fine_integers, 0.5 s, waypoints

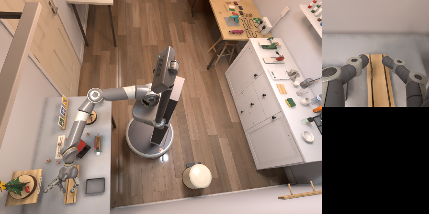R 358 785 148, -19 78 -60, 95 29 7, 26, tips 0 -25 176, 30 125 157, 0 24 178, -30 124 157. Base. Camera -83 646 1477, 3 -45 -89, -95 -30 12
35785,78471,14800,-13543,-18954,-7555,2567,0,-2541,17570,3034,12463,15710,0,2356,17826,-3035,12446,15712,0,0,0

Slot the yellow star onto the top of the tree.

35590,79178,9501,-13329,-19051,-7570,2576,0,-2537,17565,3034,12456,15737,0,2364,17821,-3034,12364,15746,-3,1,0
